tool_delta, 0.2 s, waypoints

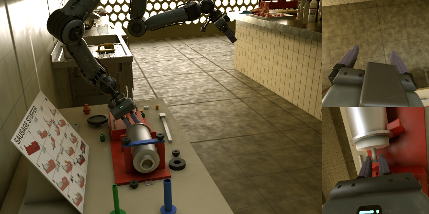R -120 569 1208, 52 80 -29, -85 50 -14, 23. L 355 296 1692, 64 77 2, -9 10 -99, 94. Base. Camera 643, -1 37 93, 100 4 0

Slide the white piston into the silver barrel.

R502499500500500500487 L500500500 B500500500
